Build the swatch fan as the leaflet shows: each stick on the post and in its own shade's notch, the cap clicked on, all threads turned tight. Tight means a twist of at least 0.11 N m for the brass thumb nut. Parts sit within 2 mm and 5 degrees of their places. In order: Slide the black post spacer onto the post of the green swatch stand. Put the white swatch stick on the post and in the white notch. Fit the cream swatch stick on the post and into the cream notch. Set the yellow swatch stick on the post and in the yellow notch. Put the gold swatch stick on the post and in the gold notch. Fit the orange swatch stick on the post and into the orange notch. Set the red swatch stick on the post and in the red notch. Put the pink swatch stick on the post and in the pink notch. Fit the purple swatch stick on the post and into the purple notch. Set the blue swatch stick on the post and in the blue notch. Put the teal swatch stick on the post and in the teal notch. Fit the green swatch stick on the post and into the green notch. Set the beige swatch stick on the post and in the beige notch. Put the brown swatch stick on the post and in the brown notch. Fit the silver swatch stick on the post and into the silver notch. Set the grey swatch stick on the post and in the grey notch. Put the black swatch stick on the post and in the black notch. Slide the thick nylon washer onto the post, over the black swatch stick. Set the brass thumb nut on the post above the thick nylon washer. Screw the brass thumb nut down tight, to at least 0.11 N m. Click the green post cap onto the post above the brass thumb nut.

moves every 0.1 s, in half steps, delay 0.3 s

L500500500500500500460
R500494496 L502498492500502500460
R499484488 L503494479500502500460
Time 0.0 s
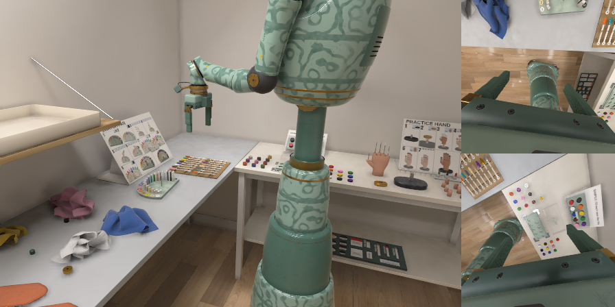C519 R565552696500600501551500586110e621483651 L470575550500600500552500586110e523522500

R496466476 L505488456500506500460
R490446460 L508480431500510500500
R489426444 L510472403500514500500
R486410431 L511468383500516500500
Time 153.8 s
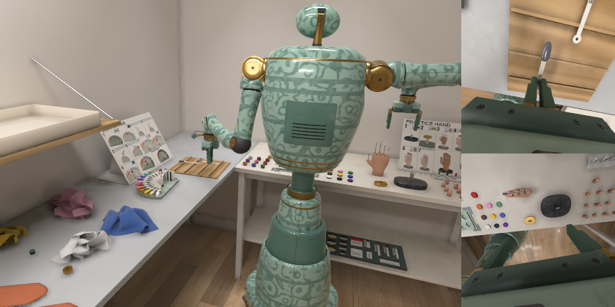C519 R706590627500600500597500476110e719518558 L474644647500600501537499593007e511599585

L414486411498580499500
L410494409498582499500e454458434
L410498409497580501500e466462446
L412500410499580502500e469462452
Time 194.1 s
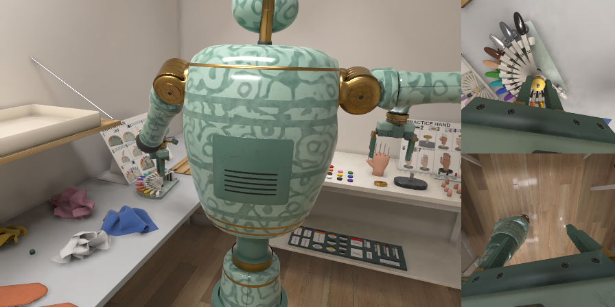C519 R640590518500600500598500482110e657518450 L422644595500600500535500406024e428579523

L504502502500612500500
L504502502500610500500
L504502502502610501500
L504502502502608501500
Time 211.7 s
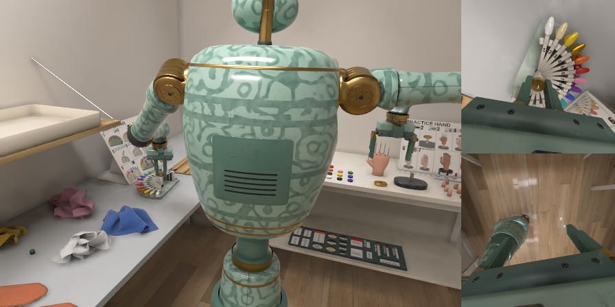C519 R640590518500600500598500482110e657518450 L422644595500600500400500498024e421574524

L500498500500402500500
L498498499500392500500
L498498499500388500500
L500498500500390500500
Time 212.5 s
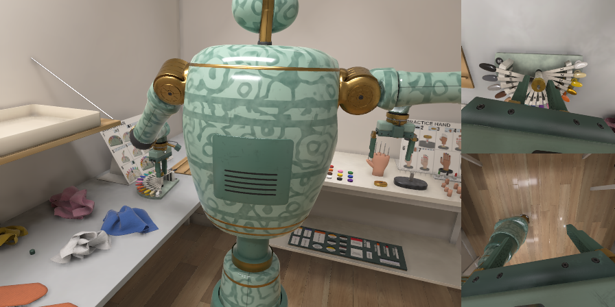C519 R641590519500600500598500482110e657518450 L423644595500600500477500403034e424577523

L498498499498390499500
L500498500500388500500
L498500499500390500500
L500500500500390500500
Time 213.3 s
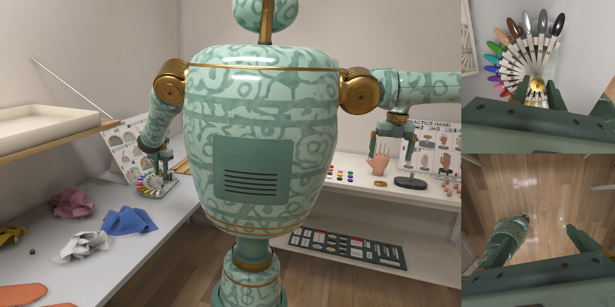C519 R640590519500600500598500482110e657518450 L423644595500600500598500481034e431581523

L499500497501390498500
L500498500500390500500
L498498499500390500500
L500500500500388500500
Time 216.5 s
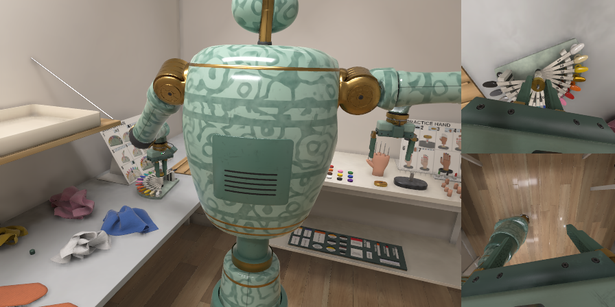C519 R640590519500600500598500482110e657518450 L422645595500600500415500447024e422576523

hold
L504502502501524498500
L504502500501542498500
L504502500500532500500
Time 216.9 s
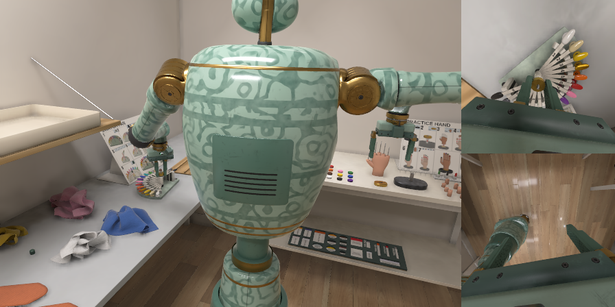C519 R640590518500600500598500482110e657518450 L422645595500600500410500457024e422575523

L504500500500512500500
hold
hold
L504500502501476498510
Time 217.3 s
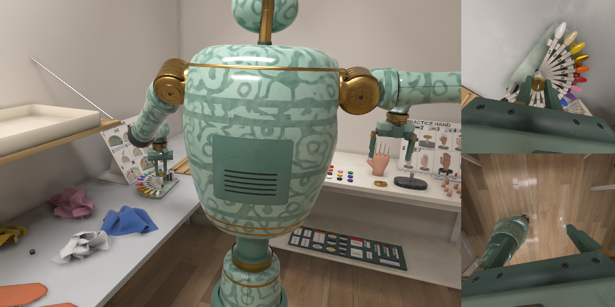C519 R640590519500600500598500482110e657518450 L422645595500600500403499477024e422575523

L504498502501450498500
L502498501500418500500
L500498500500396500500
L498500499500386500500
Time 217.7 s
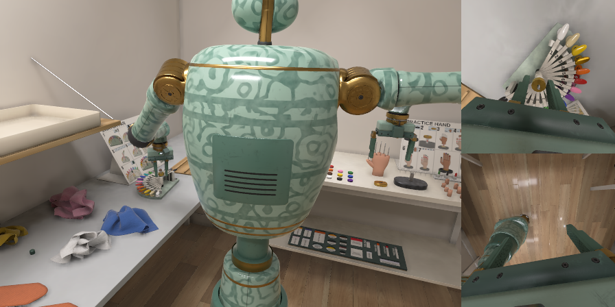C519 R641590518500600500598500482110e657518450 L423645595500600500408500461034e422575523

L498498499500386500500
L500498500501384498500
L500498500501384498500
L500500500498386499500
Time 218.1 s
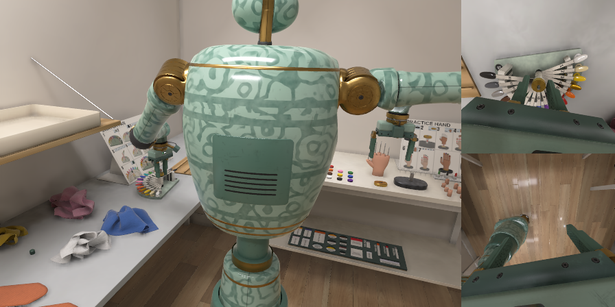C519 R640590519500600500598500482110e657518450 L423645595500600500472500404034e424577523

L500500500498386499500
L498500499500384500500e520512500
L498500499500384500500
L501500498500384500500
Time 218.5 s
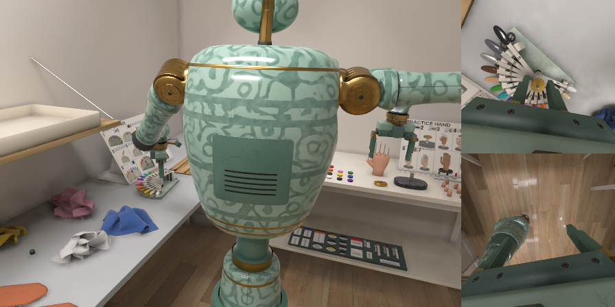C519 R640590519500600500598500482110e657518450 L423645595500600500543500410034e426578523

L500498500500384500500
L498500499500386500500
L500500500501384498500
L498498499501384498500
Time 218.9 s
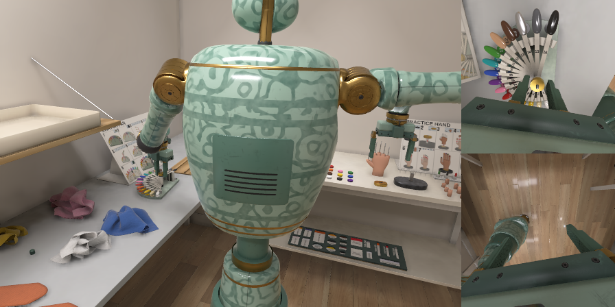C519 R641590519500600500598500482110e657518450 L423645595500600500596500472034e430581523

L498498499500384500500
L498500499500384500500
L500500500500388500500
L500500500501408498500
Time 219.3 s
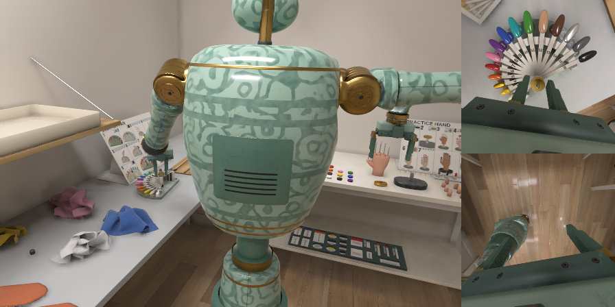C519 R640590519500600500598500482110e657518450 L423645595500600500585500553034e435582523

L500500500500438500487
L500500500500486500500
L500500500500536500500
L500500500500578500500
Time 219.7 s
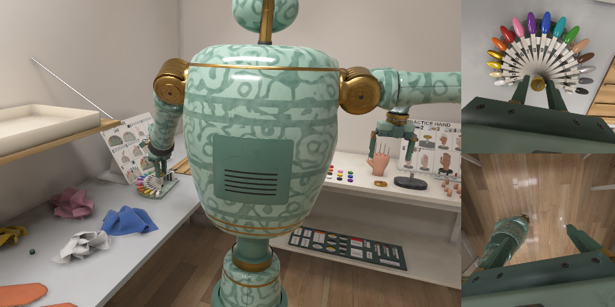C519 R641590519500600500598500482110e657518450 L423645595500600500535500594033e439583524

L500500500500602500500
L500500500500614500496
L500500500502616501500
L502500501501614503500
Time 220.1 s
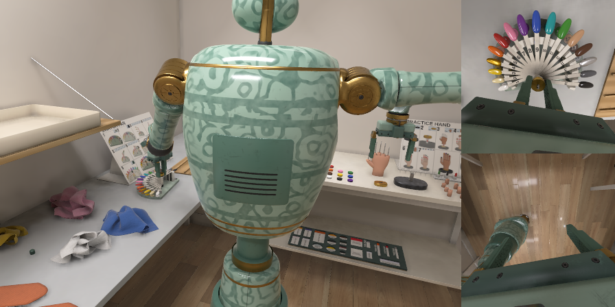C519 R640590519500600500598500482110e657518450 L423645595500600500573500568025e436583524

L502500501499614502500
L502500501500616500500
L502500501500616500500
L502500501500616500500
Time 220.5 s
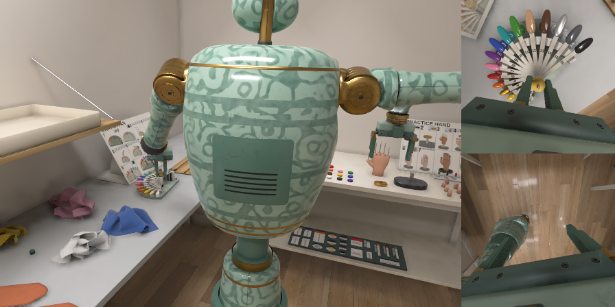C519 R640590518500600500598500482110e657518450 L423645595500600500600500492024e432581523

L503500499500616500500
L503500499502616501500
L503500499502616501500
L504500500500614500500
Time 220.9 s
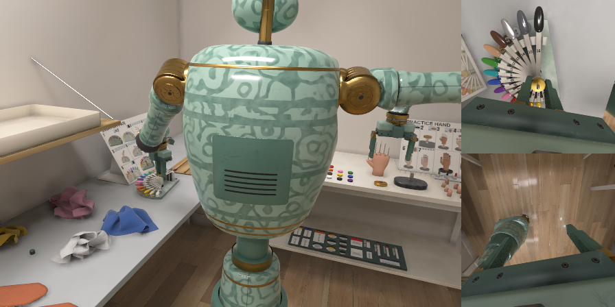C519 R640590518500600500598500482110e657518450 L422645595500600500560500420024e428579523

L504500500500616500500
L503500499500616500500
L498498499500466500504
L496498503500418500504
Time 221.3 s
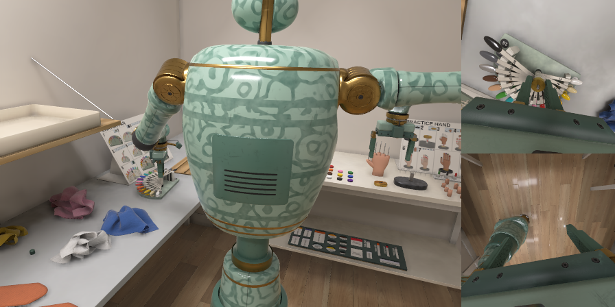C519 R640590518500600500598500482110e657518450 L423645595500600499482500402026e425577523

hold
hold
hold
L500500500502512501500
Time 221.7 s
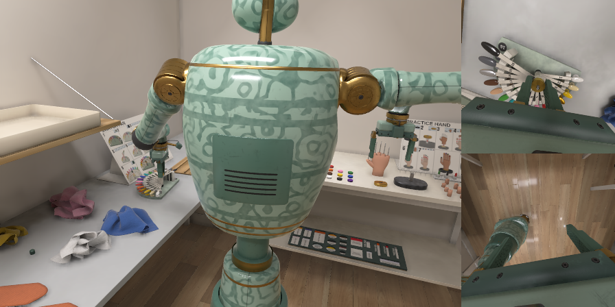C519 R641590518500600500598500482110e657518450 L423645595500600499496499400025e425577524

L500500500502526501500
L500500500500534500500
L500500500500534500500
L500500500500526500500
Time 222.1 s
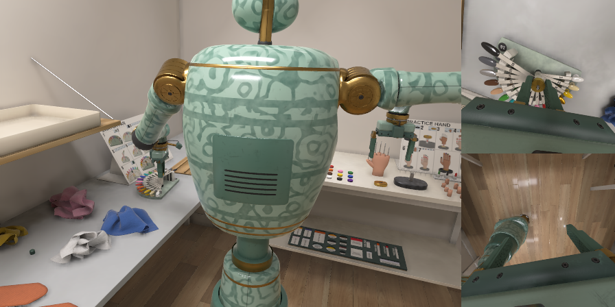C519 R641590518500600500598500482110e657518450 L423645595500600500488500401025e425577523

L500498500502518501500
L500498500500514500500
L499498502500512500500
L499498502501512498500
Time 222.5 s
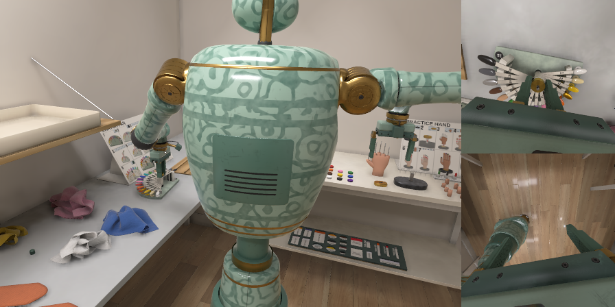C519 R640590519500600500598500482110e657518450 L423645595500600500470500405026e424577523

L499500502503514499500
L500500500502520501500
L500500500500528500500
L500500500500534500500
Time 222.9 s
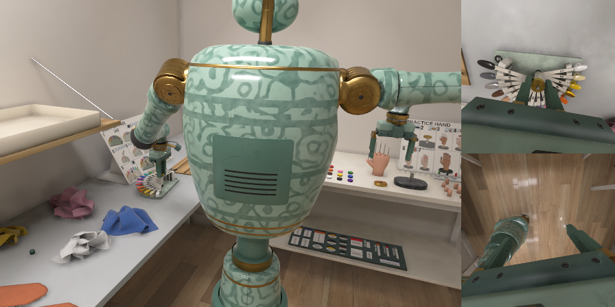C519 R640590518500600500598500482110e657518450 L423645595501600500461500408026e424577523

L499498502500534500500
L502498501500534500500
L502498501500534500500
L502498501502534501504
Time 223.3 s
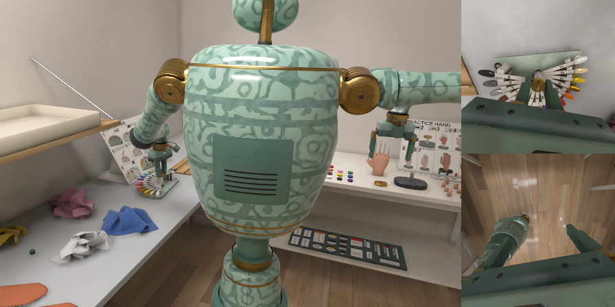C519 R640590518500600500598500482110e657518450 L422645595500600500442500419026e423576523

L502500501502534501500
L502500501500532500500
L501500503500530500500
L501500503500522500500
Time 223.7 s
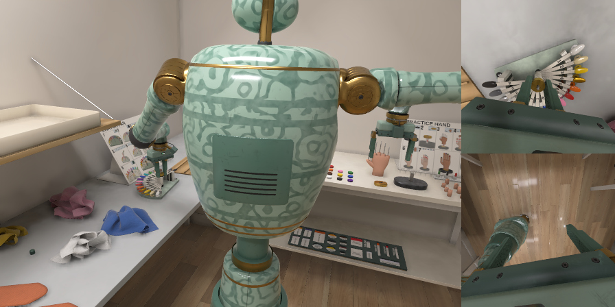C519 R640590518500600500598500482110e657518450 L422645595500600500424500435025e423576523

hold
hold
hold
hold
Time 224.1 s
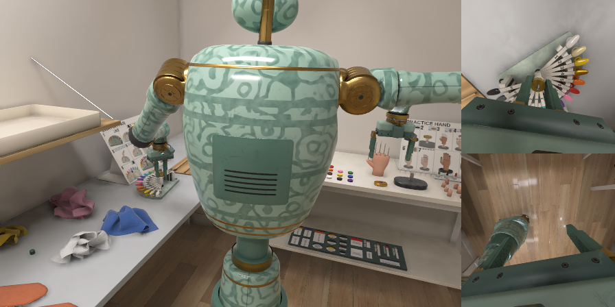C519 R640590518500600500598500482110e657518450 L422645595499600500415499447025e422575524

L502498501501500498511
hold
hold
L501498498
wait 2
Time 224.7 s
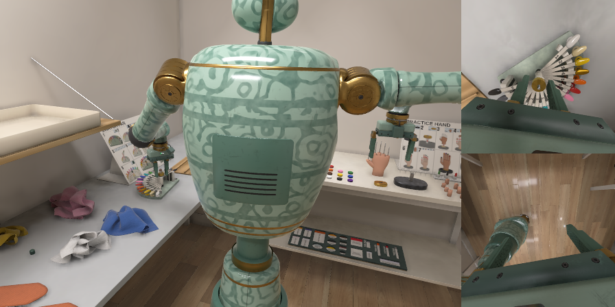C519 R641590519500600500598500482110e657518450 L423645595500600500415500447036e422575524

hold
hold
L498488499
L499474497500498500500
L499466488500486500500
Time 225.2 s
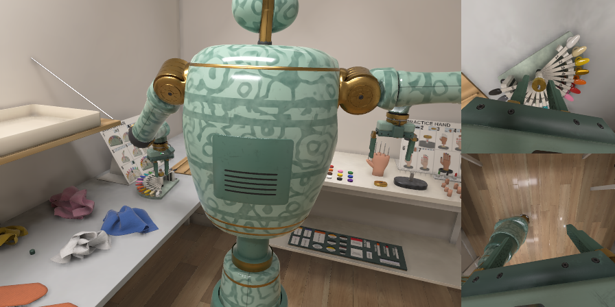C519 R641590519500600500598500482110e657518450 L423645595500600500415500447036e422575523

L499464475500470500490
L494474457500444500500
L492486441500422500500e467514443
L490496427498404499500e467516429
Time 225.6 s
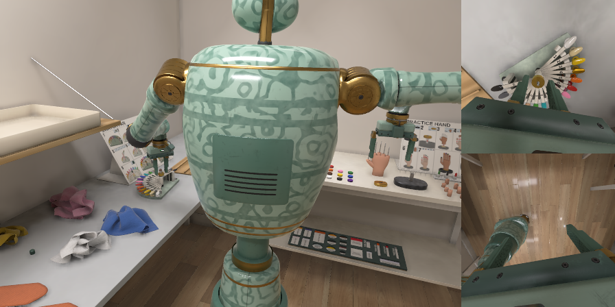C519 R641590519500600500598500482110e657518450 L422640593500600500419500441034e418575520

L490500418499394497500e465512424
L489502415499390497500e465506419
L488504413498390499500e468502418
L486504412498390499500e470498417
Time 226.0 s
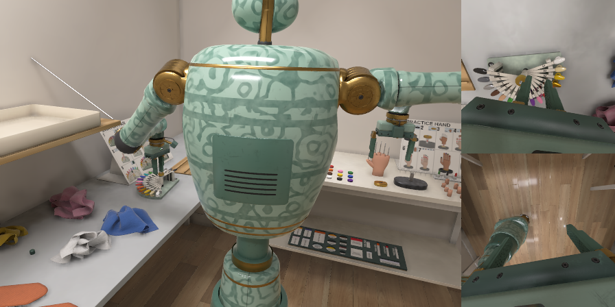C519 R640590519500600500598500482110e657518450 L421637581500600501465500406026e411578506

L484506408499388497500e474496410
L477506403499388497500e481494405
L472506396498390499500e489494397
L466506393498390499500e499494394
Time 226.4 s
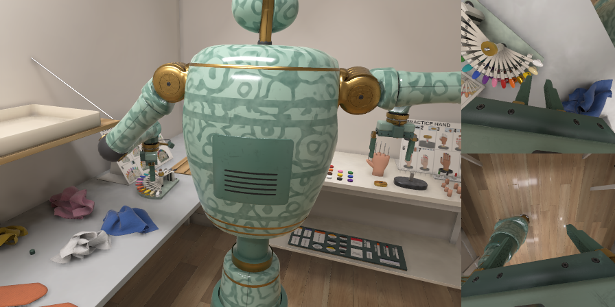C519 R640590519500600500598500482110e657518450 L418637563500600501542501409026e404578488

L462506389498390499500e512494386
L456506386500390500500e526494384
L454508381500392500500e538494383
L451508379500394500500e548492390
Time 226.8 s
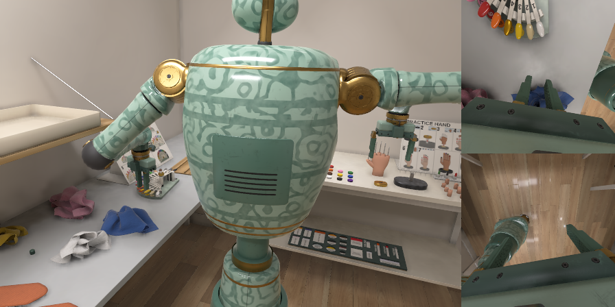C519 R640590519500600500598500482110e657518450 L412638541500600501595500468026e404576466

L447508382498396499500e556492400
L446510390498400499500
L441512406500412500500
L426520436500432500500
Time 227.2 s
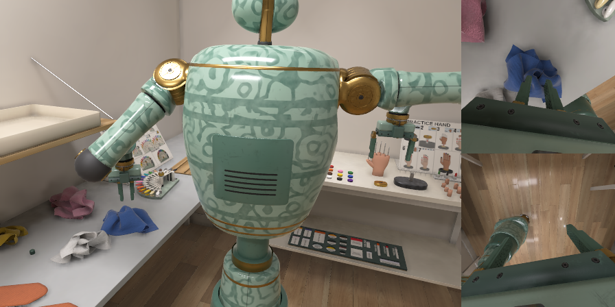C519 R640590518500600500598500482110e657518450 L402640516500600501590500544026e414575442

L407528467500450500500
L391534488500464500500
L383536491499474502500e469514552
L388532469499484502500e474508541
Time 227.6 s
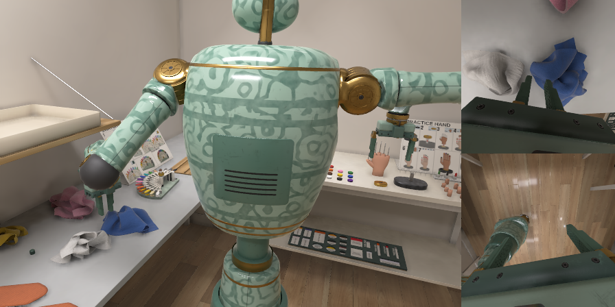C519 R641590518500600501598500482110e657518450 L388643499500600501551499586026e419574436

L399524443499490502500
L409516417
L420510407501500503500
L433510408
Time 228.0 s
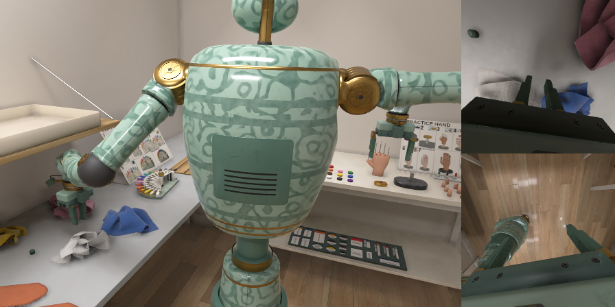C519 R640590519500600500598500482110e657518450 L363651492501600500533500594026e413575444

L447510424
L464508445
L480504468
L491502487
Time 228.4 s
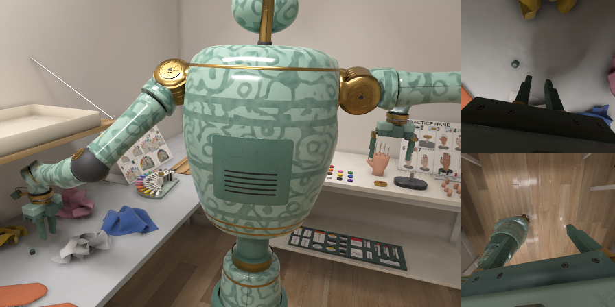C519 R640590518500600501598500482110e657518450 L350653475500600501532499595026e409572444

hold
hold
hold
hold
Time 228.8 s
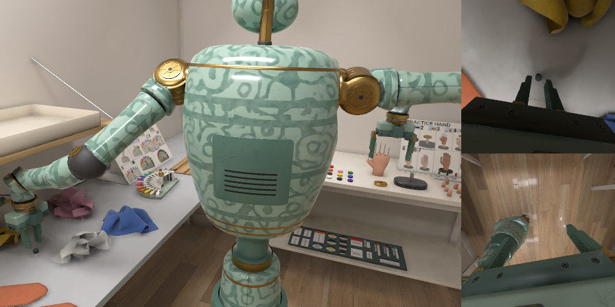C519 R640590518500600500598500482110e657518450 L346654469500600501533500594026e409571445

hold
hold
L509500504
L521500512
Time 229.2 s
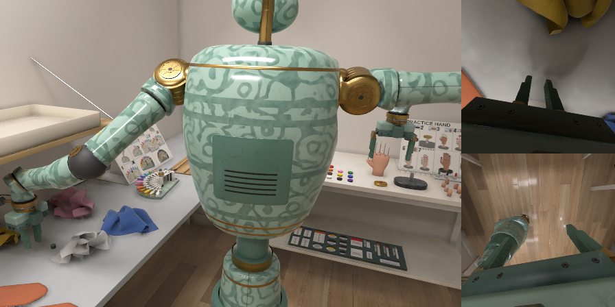C519 R640590518500600500598500482110e657518450 L346654469500600500533500594026e409571445

L536502522
L549502528
L543502525
L530502516
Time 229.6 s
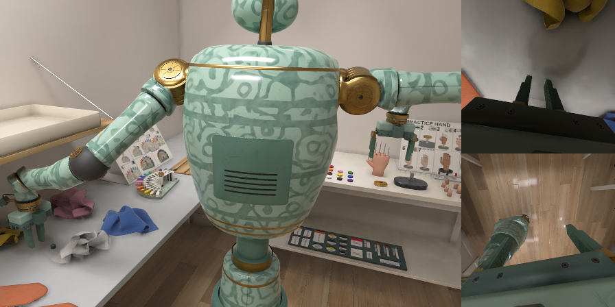C519 R640590518500600500598500482110e657518450 L352654472499600500533500594026e411572442

L514502509
L505500503
hold
hold
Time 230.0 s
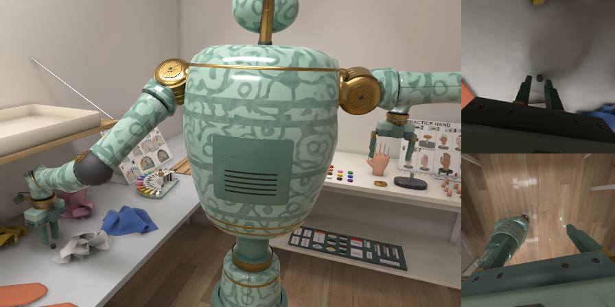C519 R640590518500600500598500482110e657518450 L357655475499600500533500594026e414573440

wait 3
L500502500
L502506501
L503510504
L502510501
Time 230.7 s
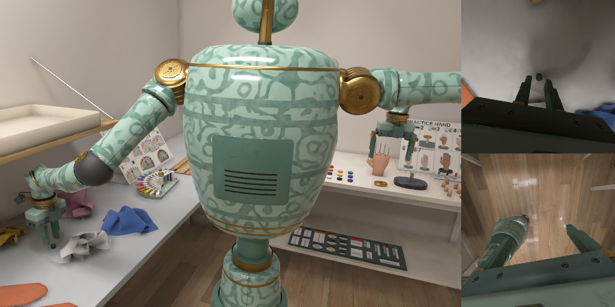C519 R640590518500600500598500482110e657518450 L357655475499600500533500594026e414573440

L500510500
L500510500
L500508500
L500508500
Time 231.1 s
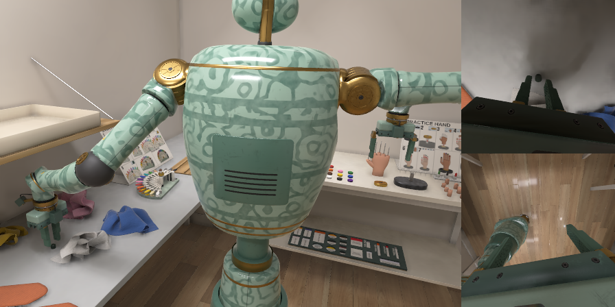C519 R640590518500600500598500482110e657518450 L357657476500600500533500594026e415574441

L500510500
L500510500
L500508500
L500508500
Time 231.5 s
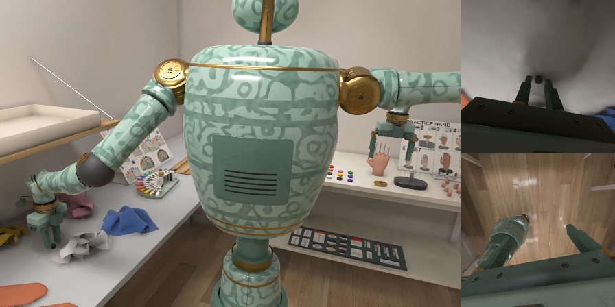C519 R640590518500600500598500482110e657518450 L357659476500600500533500594026e415575442

L500510500
L500510500
L500508500
L500500500
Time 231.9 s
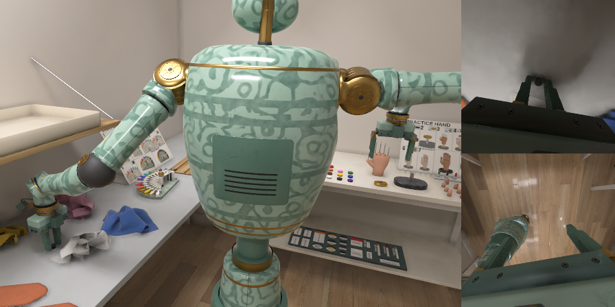C519 R640590518500600500598500482110e657518450 L357661476499600500533500594026e415576443

hold
hold
hold
hold
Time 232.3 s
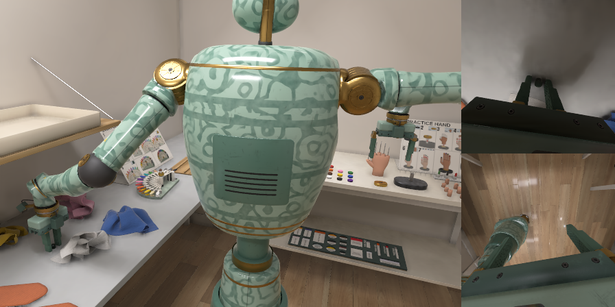C519 R640590518500600500598500482110e657518450 L357662476500600500533500594026e415576443

hold
hold
L500496500
L500494500500500500480
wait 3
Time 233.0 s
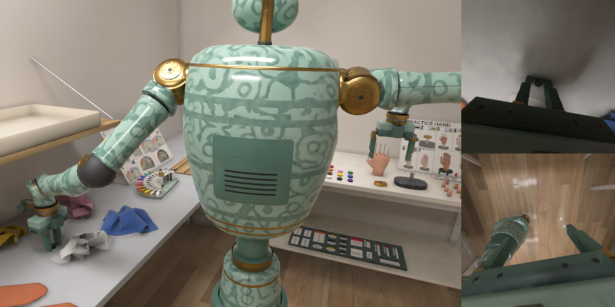C519 R640590518500600500598500482110e657518450 L357661476499600500533500594026e415576443

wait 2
L500486500
L502472505
L508464521
L516462545
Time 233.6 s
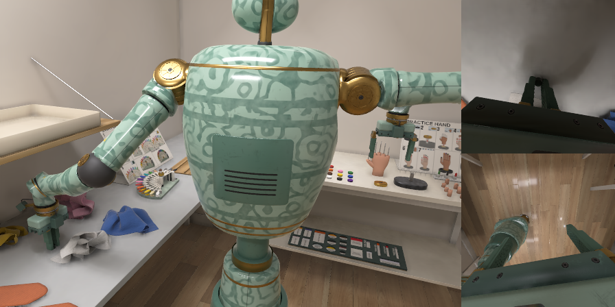C519 R640590518500600500598500482110e657518450 L357660476499600500533500594014e415576442

L529470578
L542480599
L559482590
L577476565e512510499
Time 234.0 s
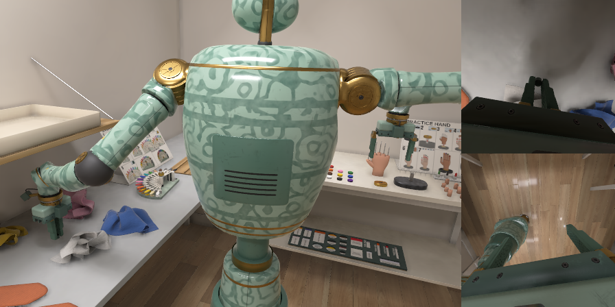C519 R640590518500600500598500482110e657518450 L361653485499600500533500594014e414574441

L599466529e530504470
L611460508e537496454
L607464513499500497500e527496466
L594472536e512506494
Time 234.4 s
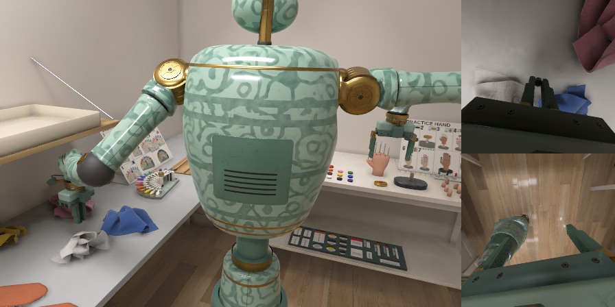C519 R640590519500600500598500482110e657518450 L376647499498600500533500594014e416576441

L576484569499500497500
L564492599
L558494616e471534590
L556494620e478534602
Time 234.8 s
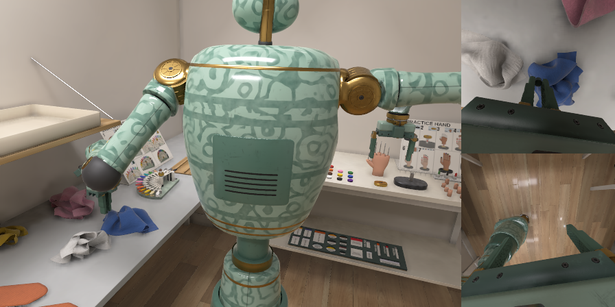C519 R641590518500600500598500482110e657518450 L396641507499600500533500594014e419577439

L553492622e483530611
L548490622e489524617
L542490626e495520622
L534490629e507514625
